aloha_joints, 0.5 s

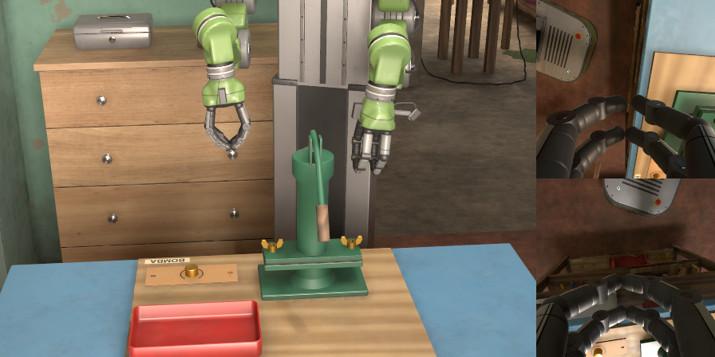R joints -12 -50 89 80 123 153 24, 377 -103 171, 5 13 -99, -30 95 11, 0, tips 18 -10 144, 18 4 142, -18 6 143, -18 -6 143. L joints 7 -36 86 69 78 -159 -90, 431 209 171, 6 -13 -99, 92 40 0, 4, tips 18 13 145, 18 -8 144, -18 -8 144, -18 8 144. Torso joints 751. Base. Camera 2041 484 864, -88 -26 -40, -28 96 -1
[0.130, -0.621, 1.503, 1.204, 1.370, -2.778, -1.571, 0.03, 0.018, 0.013, 0.145, 0.018, -0.008, 0.144, -0.018, -0.008, 0.144, -0.018, 0.008, 0.144, -0.215, -0.869, 1.555, 1.397, 2.150, 2.667, 0.421, 0.00, 0.018, -0.010, 0.144, 0.018, 0.004, 0.142, -0.018, 0.006, 0.143, -0.018, -0.006, 0.143, 0.751, 0.000, 0.000, 0.000]

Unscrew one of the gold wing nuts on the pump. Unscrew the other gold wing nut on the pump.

[0.099, -0.672, 1.497, 1.270, 1.392, -2.785, -1.926, 0.12, 0.018, 0.015, 0.146, 0.018, -0.016, 0.147, -0.018, -0.015, 0.147, -0.018, 0.016, 0.147, -0.192, -0.857, 1.550, 1.393, 2.172, 2.651, 0.387, 0.11, 0.018, -0.015, 0.147, 0.018, 0.014, 0.146, -0.018, 0.015, 0.146, -0.018, -0.015, 0.146, 0.751, 0.000, 0.000, 0.000]
